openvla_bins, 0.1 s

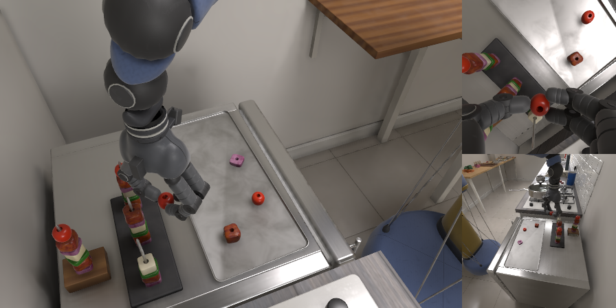R -114 85 652, 1 67 74, 91 29 -28, 19, tips 0 -22 159, 15 18 160, -15 19 160. Camera 1548, -1 -67 -74

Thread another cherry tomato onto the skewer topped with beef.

114 122 123 128 118 118 6 128 128 128 128 128 128 128 128 128
